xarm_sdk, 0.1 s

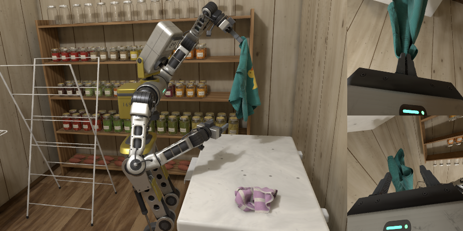R 401 -97 1038, 50 86 6, -86 50 7, 76. L 503 8 1437, 70 -6 -71, 9 100 0, 3. Base. Camera 388 -1528 1535, -14 94 -30, 99 13 -4
right.set_servo_cartesian([400.6, -97.1, 1038.5, 50.0, 84.7, 109.7])
right.set_gripper_position(584)
left.set_servo_cartesian([503.2, 8.2, 1437.1, -179.9, 44.9, 175.1])
left.set_gripper_position(22)
base.move(0.0, 0.0, 0.0)

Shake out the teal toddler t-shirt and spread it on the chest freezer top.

right.set_servo_cartesian([417.8, -60.4, 1030.8, 52.9, 79.3, 105.1])
right.set_gripper_position(530)
left.set_servo_cartesian([503.1, 8.0, 1437.3, -179.8, 44.9, 175.1])
left.set_gripper_position(8)
